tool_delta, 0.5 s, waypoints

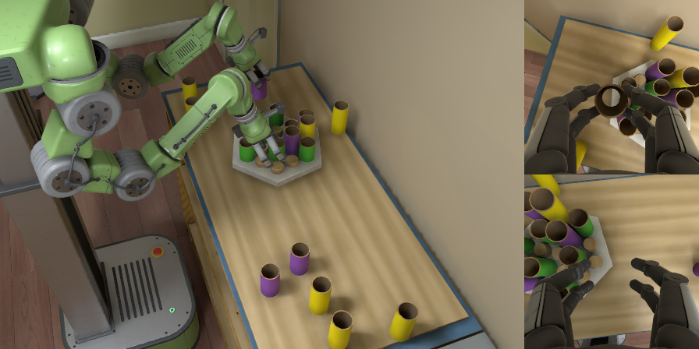R 25 1008 1011, 41 91 9, 24 -2 -97, 56, tips 19 -36 147, 18 36 146, -18 36 147, -18 -36 146. L -13 969 1278, 36 90 25, 54 1 -84, 30, tips 18 22 146, 18 -23 146, -18 -23 146, -18 21 146. Base. Camera 1165, 0 74 68, 100 0 0

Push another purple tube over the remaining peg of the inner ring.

R518642505475503552501t500500500i500500500m500501500r500499500 L501586511487498524485t500489496i500514496m500517495r500486495 B500500500
